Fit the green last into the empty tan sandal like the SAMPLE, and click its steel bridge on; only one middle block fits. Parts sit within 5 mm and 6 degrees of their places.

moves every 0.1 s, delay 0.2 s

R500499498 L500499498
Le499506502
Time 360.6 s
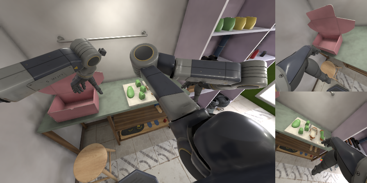C543 R564586336492599506488493599096t515488623i521606624m504606625r487607622l472604602e503536324 L436582337510599505594492468096t515512623i521394624m504394625r487393622l472396602e405535266 E472543

Le498514505
Le498519507
hold
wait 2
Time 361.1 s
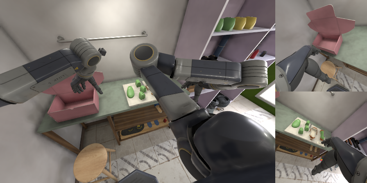C543 R564586336492599506488493599096t515488623i521606624m504606625r487607622l472604602e503536324 L437582336510599505594492468096t515512623i521394624m504394625r487393622l472396602e404539268 E472543

hold
B503497496
B509490489
B516483481
B523476474
B528470467
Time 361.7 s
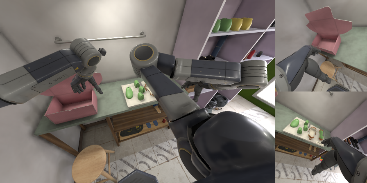C543 R564586337492599506488493599096t515488623i521606624m504606625r487607622l472604602e504537326 L437582337511599506594492468096t515512623i521394624m504394625r487393622l472396602e405540270 E472543

B533464462
B537460457
B540456452
R502500499 B542453448
B544450446
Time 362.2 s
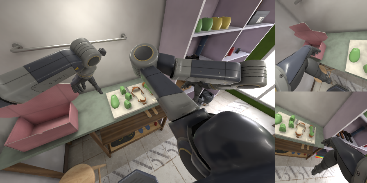C543 R564586336492600506487493599096t515488623i521606624m504606625r487607622l472604602e504537325 L437582337510599505594492468096t515512623i521394624m504394625r487393622l472396602e405540269 E472543

B545449446
B544449446
B543451446
B542453448
B540456452
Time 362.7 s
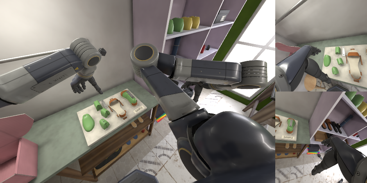C543 R565586336492600506488493599096t515488623i521606624m504606625r487607622l472604602e501536320 L437582336510599505594492468096t515512623i521394624m504394625r487393622l472396602e403540262 E472543

B536460457
B532465462
B527471468
B522477475
L498499496 B516484482
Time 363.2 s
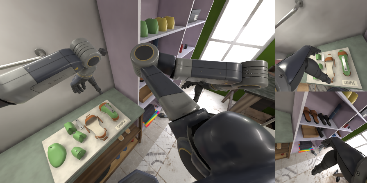C544 R564587336492599506488493599096t515488623i521606624m504606625r487607622l472604602e501536321 L437582336510599505594492468096t515512623i521394624m504394625r487393622l472396602e403540264 E472543

B509491489
hold
hold
hold
hold
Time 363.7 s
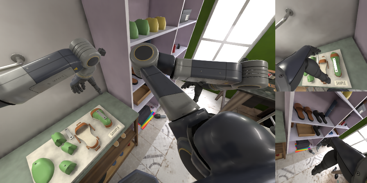C543 R564586336492599506487493599096t515488623i521606624m504606625r487607622l472604602e503536323 L436582336510599505594492468096t515512623i521394624m504394625r487393622l472396602e403540267 E472543

hold
hold
hold
hold
hold
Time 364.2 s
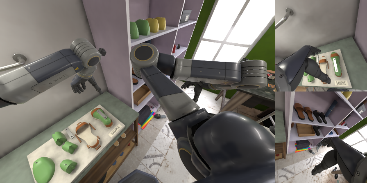C543 R564587336492600506488493599096t515488623i521606624m504606625r487607622l472604602e503536324 L436582337510599505594492468096t515512623i521394624m504394625r487393622l472396602e404540268 E472543

hold
E504501
E522506
E552515
E586525
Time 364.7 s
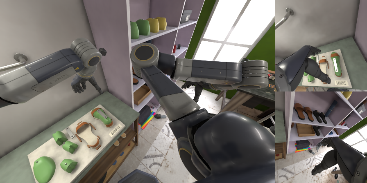C543 R565586336492599506489493599096t515488623i521606624m504606625r487607622l472604602e504536324 L438582337510599505594492467096t515512623i521394624m504394625r487393622l472396602e405540269 E472543

E614533
E630537
E629537
E614532
E584524
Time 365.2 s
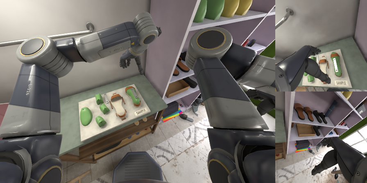C552 R611583290496599509540493592096t515488623i521606624m504606625r487607622l472604602e552533310 L501579355511599499565492424096t515512623i521394624m504394625r487393622l472396602e438537313 E502551

E549514
hold
hold
hold
hold
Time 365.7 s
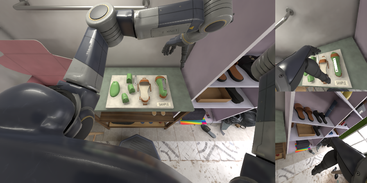C558 R625581248499599510570493571096t515488623i521606624m504606625r487607622l472604602e577531288 L545577348510599495534492406096t515512623i521394624m504394625r487393622l472396602e472535330 E523557

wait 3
Lr500504501
Li501500500m501500500r500524499l501512505
Li502500500m502500500r501558481l505543504
Li502500500r502558455l507562480
Lr503535451l505548456
Ll503520459
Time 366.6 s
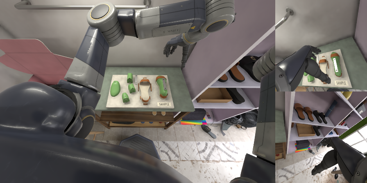C558 R625581247500599510570493571096t515488623i521606624m504606625r487607622l472604602e578531287 L546577348510599495533492406096t515512623i522395624m505394625r487425619l474414609e472535331 E523557

hold
Ll500499492
L495502500500499501500t500495501i500507501m500505500r500500496
L482509502499494503500
L469517505499490505500t500495501m500505500e486498503
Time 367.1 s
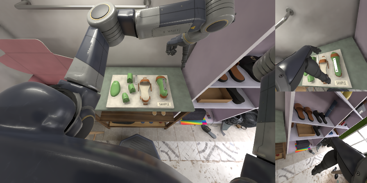C558 R625581247500599510570493571096t515488623i521606624m504606625r487607622l472604602e578531287 L546577348510599495533492406096t515512623i523394624m506394625r490460570l479462562e472535331 E523557

L459522507498486507500t500492502i500503501r500500499l500500499e482493502
L454525508497484508500t500498500i501500500m500502500e480492501
L453526508496484508500e481498502
L453526508496484508500e482497501
L453527508495484508500i500499500e482498501
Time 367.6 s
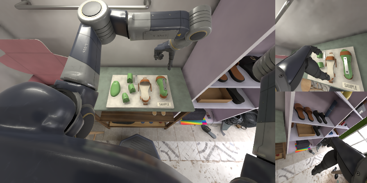C558 R625581247500599510570493571096t515488623i521606624m504606625r487607622l472604602e578531287 L529587350501600493553493415087t515503625i523402626m506400625r490460566l478461559e464533332 E523557

L453526508495484508500e483497500
L453526509494484507500e484501501
L453526509494484507500e484505502
L453527509494484507500e486504501
L453527509494484506500e485507502
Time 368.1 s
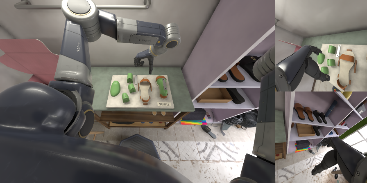C558 R625581247499599510570493571096t515488623i521606624m504606625r487607622l472604602e578531287 L503601354491598482577495436089t515505624i524401626m506401625r490460566l478461559e454532332 E523557

L453526509493484505500
L452527508493484505500
L452527508492484505500
L453526509492484504500
L456524508493486503500
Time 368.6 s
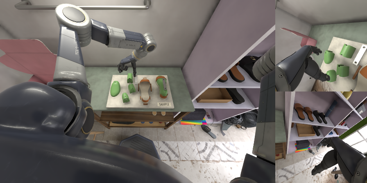C558 R625581247500599510570493571096t515488623i521606624m504606625r487607622l472604602e578531287 L477617358489593466593498463089t515505624i524401626m506401625r490460566l478461559e444538333 E523557

L462521507494488503500
L472516505496491502500
L481510502497494501500
L491504500499497501500
hold
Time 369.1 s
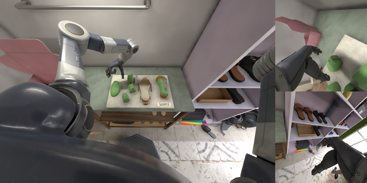C558 R625581247500600510570493571096t515488623i521606624m504606625r487607622l472604602e578531287 L455629362495587451599499488089t515505624i524401626m506401625r490460566l478461559e436548333 E523557

hold
L500499499
hold
hold
hold
hold
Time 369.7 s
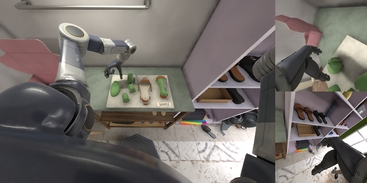C558 R625581247500600510570493571096t515488623i521606624m504606625r487607622l472604602e578531287 L453630362495587450600500490089t515505624i524401626m506401625r490460566l478461559e436549333 E523557

L500511494
L499525489
L498532486
L498531486
L499528488
L499524490500500499500t500495500i500504500m500504500
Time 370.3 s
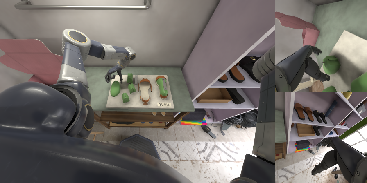C558 R625581247500600510570493571096t515488623i521606624m504606625r487607622l472604602e578531287 L452641358495587450600500490089t515505624i524401626m506401625r490460566l478461559e435554334 E523557

L499518491t500494500m500505500
L499513493t500494500i500504500m500505500
L499507496t500494500i500504500m501505500
Lt500494500i500504500m501505500
Lt500494500i500504500m500505500
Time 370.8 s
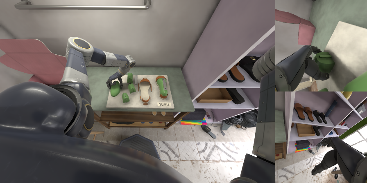C558 R625581247500600510570493571096t515488623i521606624m504606625r487607622l472604602e578531287 L452652353496587450600499490078t515499624i524406626m506406625r490460566l478461559e435561333 E523557

Lt500499500i500504500m500505500
L500499499i500504500m499500500
Li500504500
Li500504500
Lt500489500m500505500r500500499
Lt501471498i499511500m500514499r500500497l501499498
Lt503455491i498520498m500521496
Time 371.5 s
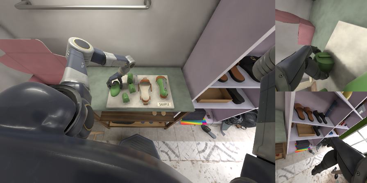C558 R625581247500600510570493571096t515488623i521606624m504606625r487607622l472604602e578531287 L452652353496587450600499490070t515496624i524413625m506410625r490460566l478461559e435561333 E523557

Lt503453488i498523497m500523495r500500497l501499497
Lt503453488i498525497m500525495r500500497
L500497499r500500497l500500498
L500482499r500500497l500500498
L500465499r500500497l500500498
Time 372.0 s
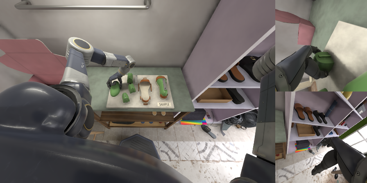C558 R625581247500600510570493571096t515488623i521606624m504606625r487607622l472604602e578531287 L452652353496587450600499490065t515492625i524413625m506411625r490460562l479460556e435561333 E523557

L500452499
L501447498500501501500r500499498l500499498
L506452498500508500500
L511463497499515500500
L517475495499523500500t504454487r499499498l500499498
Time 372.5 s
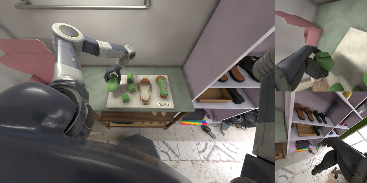C558 R625581247500600510570493571096t515488623i521606624m504606625r487607622l472604602e578531287 L453631353494587451599500488065t515492625i524413625m506411625r490460558l478459553e431549332 E523557

L522485494500530500500
L525492493500533500500
L525496492500534500500r500498499
L525498492500535500500
L525499492500535500500
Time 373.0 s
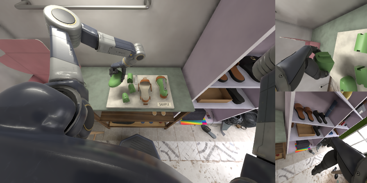C558 R625581247500600510570493571096t515488623i521606624m504606625r487607622l472604602e578531287 L463621351471587459580499440065t516492625i524413625m506411625r490459556l478458551e436537331 E523557

L524499492500534500500
L523499491500534500500e506495499
L523499491500535499500e498503500
L523499491500535499500e496504500
L523499491500534499500e497500499
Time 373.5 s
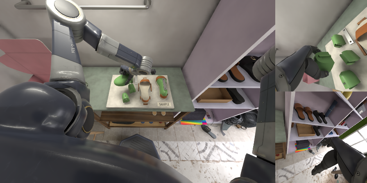C558 R625581247499600510570493571096t515488623i521606624m504606625r487607622l472604602e578531287 L477621348451586490519499402065t516492625i524413625m506411625r490457555l478458551e441533331 E523557

L522499491500534500500e490505500
L521499491500535500500e485507499
L521500492500535499500e479510498
L521500492500535499500e475511497
L520499492500535499500e472510494
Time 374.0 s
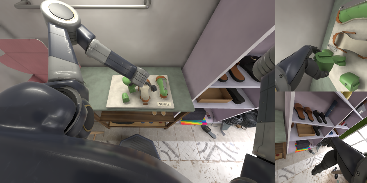C558 R625581247499599510570493571096t515488623i521606624m504606625r487607622l472604602e578531287 L490621346455587523453499412065t517492625i524413625m506411625r490457555l478458551e435535330 E523557

L520499492500535499500e469512492
L520499493500535500500t502454488e470513490
L520500493499535500500e470514488
L520503494499534499500e477506489
L519510495500533499500
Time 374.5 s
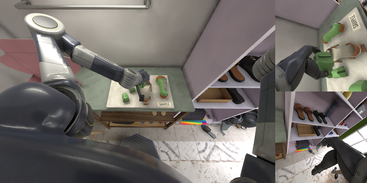C558 R625581247500600510570493571096t515488623i521606624m504606625r487607622l472604602e578531287 L501621343476587544411499454065t516492625i524413625m506411625r490457556l478458551e423540327 E523557

L517519495500530499500e497503499
L511531497499520499500e499525504
L505540499499509500500e497545505
L501536499500503500500e496544502
Re499503501 L499526498e498530500
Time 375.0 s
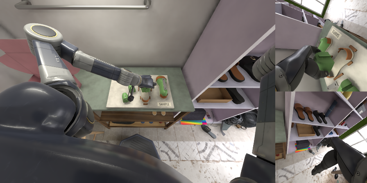C558 R625581247500599510570493571096t515488623i521606624m504606625r487607622l472604602e578531288 L511632342501587549400499503065t516492625i524413625m506411625r490457556l478458551e416546325 E523557

L499512498
L500503498
hold
Lt501454488
L499500500
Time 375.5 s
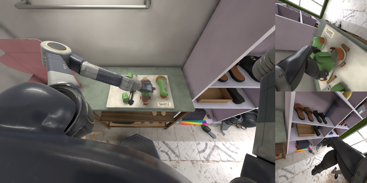C558 R625581247500599510570493571096t515488623i521606624m504606625r487607622l472604602e578531288 L511642341501587549400499504065t516492625i524413625m506411625r490457556l478458551e415560325 E523557

L499506505500501500500
L498513510501502501500
L498513515
L499510518
L500505518
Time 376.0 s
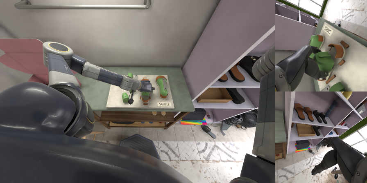C558 R625581247500600510570493571096t515488623i521606624m504606625r487607622l472604602e578531288 L511646345501587550400498506065t515492625i524413625m506411625r490457556l478458551e416561326 E523557

L500502517
L500501516
L500500514
L500499513
L499498513501500500500
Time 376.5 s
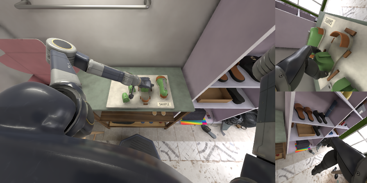C558 R625581247500600510570493571096t515488623i521606624m504606625r487607622l472604602e578531287 L511649355501587550400498506065t515492625i524413625m506411625r490457556l478458551e420559327 E523557

L499498507
hold
hold
L500500500t501476497i499513499m500513498
L500501500500500500500t499500500i500501500m500501500
Lt500501500i500498500m500499500
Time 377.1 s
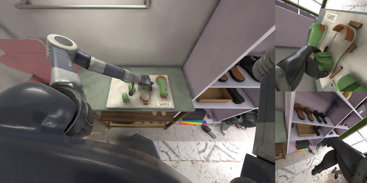C558 R625581247500599510570493571096t515488623i521606624m504606625r487607622l472604602e578531288 L510648359502586550400498506065t515492625i524413625m507411625r490457556l478458551e422556329 E523557

Lt500502500i500497500m500497500
Lt500502500i500496500m500496500
Lt500508499i500493500m500492500r500501502l500501501
Lt500510499i499491500m500490500r500502506l501502505
Lt500506500i499496500m500495500r500501504l500501504
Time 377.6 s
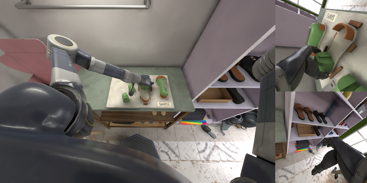C558 R625581247500599510570493571096t515488623i521606624m504606625r487607622l472604602e578531288 L511649359502586550400498506074t515497624i525409625m507407625r490457556l478458551e422556329 E523557

Lt500501500i499501500m500501500r500503504l501502504
Lt500498501m500505500r500502504l501501504
L499497499t500498500l501501504
L499483497
L499467494500499500500t500499500r500500502
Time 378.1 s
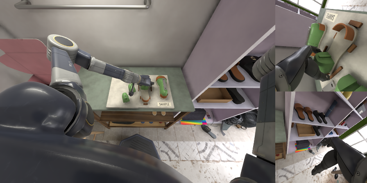C558 R625581247500600510570493571096t515488623i521606624m504606625r487607622l472604602e578531287 L511649359502586550400498506085t515503624i524405626m507402625r490461562l479461556e422556329 E523557

L498457492500495500500l500500501
L497455490500491500500t500495500i500503500m500504500r500499502e497466492
L495464490499485500500i500504500m500505500r500499501e493484493
L493476492499480500500t500495500i500504500m500505500e494500497
L492485492499474500500t500497500i500504500m500504500e500511503
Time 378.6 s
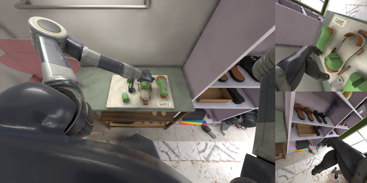C558 R625581247500599510570493571096t515488623i521606624m504606625r487607622l472604602e578531287 L510632356498586550400498499080t515501624i523406626m507405625r490461566l479461559e421541326 E523557

L491490492499469499500t500488500i500505500m500505499r500500499l500500499
L490495492499466499500t500498500i500502500m500501500r500499500l500499500
L489499492499466500500r499500500
L489501492499466500500r500500501
L489502493499466499500
